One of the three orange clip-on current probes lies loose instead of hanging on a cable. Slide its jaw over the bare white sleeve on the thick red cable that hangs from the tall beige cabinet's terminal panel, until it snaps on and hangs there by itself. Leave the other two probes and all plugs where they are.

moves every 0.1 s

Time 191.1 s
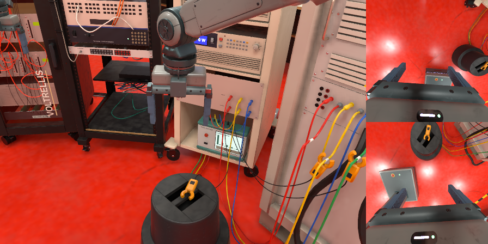C532 R502592390500600500600500494110e557495331 L346592511500600500600500494110e340555422

R500498499 L499499499
R500499499e500502500 L499500499
R500503499e500505500 L499503499e500503501
R499508498e500510500 L499509499e500509501
R499514498e500516500 L499515499e500515501
R499520498e500522500 L499521499e500521501
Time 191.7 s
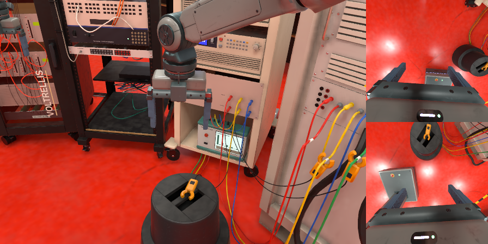C532 R502595389500600500600500494110e557497331 L346596511500600500600500494110e340557422

R499526499e497540489 L499526499e500525501
R500531499e493559478 L499531499e500528500
R500533499e491567474 L499533499e500529500
R500531498e493554483 L500531499e500528500
R499528499e496543491 L500529499e500528501
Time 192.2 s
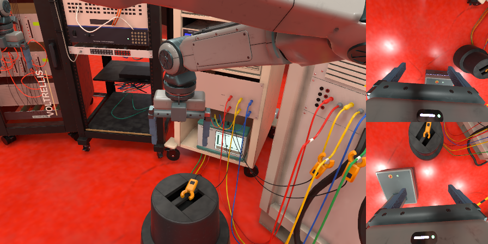C532 R502608389500600499600500494110e555516325 L346608511500600500600500494110e340568422

R499527499e499534497 L499528499e500528501
R499527499e499534497 L499529500e500528501
R499527499e500529500 L499527499e500528501
R499527499e500530500 L499527499e500528501
R500528499e499532499 L499528499e500529501
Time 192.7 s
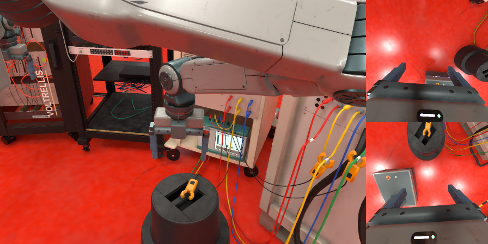C532 R502619389500600500600500494110e555529324 L346619511500600500600500494110e340579422

R500527499e500529500 L499528499e500528501
R500526499e500527501 L499527499e500527501
R499525499e501525502 L499525499e500527501
R499526499e500529500 L499527499e500528501
R499528499e499532498 L499528499e500528501
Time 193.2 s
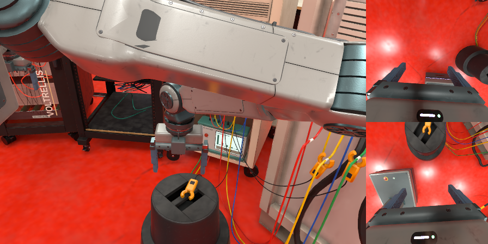C532 R502630389500600500600500494110e555539325 L346630511500600500600500494110e340591422

R500528499e499533498 L500529499e500529501
R500528499e499533498 L500528499e500528501
R500527499e500530499 L500528499e500528501
R499526499e500528501 L499527499e500527501
R499527499e500528500 L499527500e500528501
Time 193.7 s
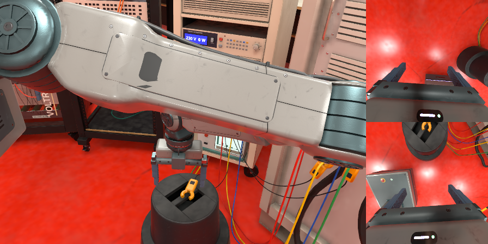C532 R502642389500600500600500494110e555551324 L346642511500600500600500494110e340602422

R499528499e500530500 L499528500e500528501
R500529499e499532499 L499529500e500529501
R500528499e500529501 L499528499e500529501
R500526499e503521506 L499526499e500529501
R500522499e508497523 L499522499e500528501
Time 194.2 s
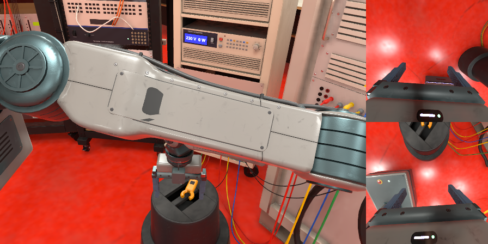C532 R502653389500600500600500494110e555562325 L346653511500600500600500494110e340614422

R499517499e508490526 L499518499e500523502
R499511499e506491520 L499512500e500516501
Re502498509
hold
hold
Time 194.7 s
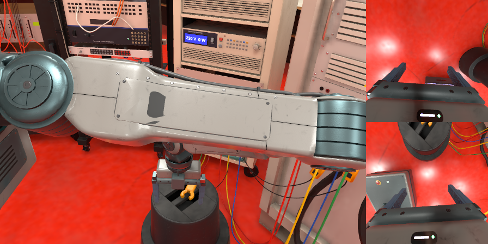C532 R502657390500600500600500494110e557560331 L346657511500600500600500494110e340620422

L500500499
hold
hold
hold
R503501505500501499500
